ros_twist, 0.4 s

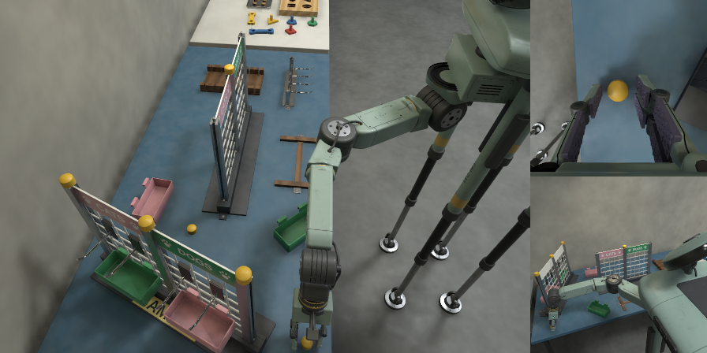R 563 618 26, -1 26 -97, 100 1 -1, 44. Base. Camera 626 915 931, 8 -66 -75, -99 -12 0

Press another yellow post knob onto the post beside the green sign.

twist: {linear: {x: 0.000, y: 0.000, z: -0.001}, angular: {x: 0.00, y: 0.00, z: 0.00}}
gripper: {position: 0.004}
cmd_vel: {linear: {x: 0.000, y: 0.000}, angular: {z: 0.000}}
